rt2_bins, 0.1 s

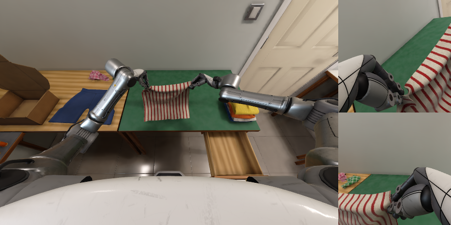R 671 -139 987, -3 75 -67, 99 12 8, 0, tips 18 50 134, 27 57 137, 6 45 131, -11 51 132. L 667 148 994, 2 -16 -99, -93 36 -8, 0, tips 17 -45 135, 26 -55 136, 8 -51 135, -11 -51 131. Base. Head 0 56. Camera 127 -1 1498, 55 0 -83, 0 -100 0

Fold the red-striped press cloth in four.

0 133 128 122 125 127 129 255 128 128 128 128 128 128 128 128 128 128 128 128 134 128 123 128 128 128 254 128 128 128 128 128 128 128 128 128 128 128 128 128 128 128 128 128
